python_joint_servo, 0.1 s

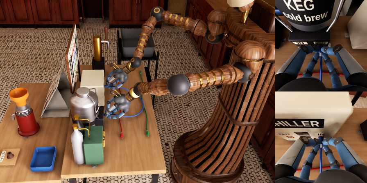R joints 38 100 -128 106 29 -47 -118, 834 -219 68, 72 0 -69, -49 -71 -51, 10, tips 0 -12 175, 14 6 176, 0 17 177, -16 -1 176. L joints 27 98 -125 102 34 -54 -118, 836 107 68, 71 0 -70, 49 -71 50, 12, tips 0 14 177, 17 -3 178, 0 -18 178, -16 -2 178. Torso joints 290. Base. Camera 813 1415 1216, -10 -80 -59, -99 10 4
right.servo_j([0.663, 1.753, -2.228, 1.844, 0.502, -0.819, -2.061])
right.gripper.move(0.010)
right.move_thumb(0.000, -0.012, 0.175)
right.move_index(0.014, 0.006, 0.176)
right.move_middle(0.000, 0.017, 0.177)
right.move_ring(-0.016, -0.001, 0.176)
left.servo_j([0.475, 1.713, -2.182, 1.789, 0.594, -0.943, -2.051])
left.gripper.move(0.012)
left.move_thumb(0.000, 0.014, 0.177)
left.move_index(0.017, -0.003, 0.178)
left.move_middle(0.000, -0.018, 0.178)
left.move_ring(-0.016, -0.002, 0.178)
torso.move(0.290)
base.move(0.000, 0.000, 0.000)

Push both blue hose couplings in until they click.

right.servo_j([0.670, 1.750, -2.227, 1.856, 0.487, -0.828, -2.054])
right.gripper.move(0.023)
right.move_thumb(0.000, -0.027, 0.178)
right.move_index(0.025, 0.002, 0.177)
right.move_middle(0.000, 0.025, 0.177)
right.move_ring(-0.026, 0.000, 0.177)
left.servo_j([0.480, 1.709, -2.182, 1.798, 0.573, -0.953, -2.040])
left.gripper.move(0.027)
left.move_thumb(0.000, 0.028, 0.178)
left.move_index(0.027, 0.000, 0.178)
left.move_middle(0.000, -0.027, 0.177)
left.move_ring(-0.027, 0.000, 0.178)
base.move(0.001, 0.000, 0.000)
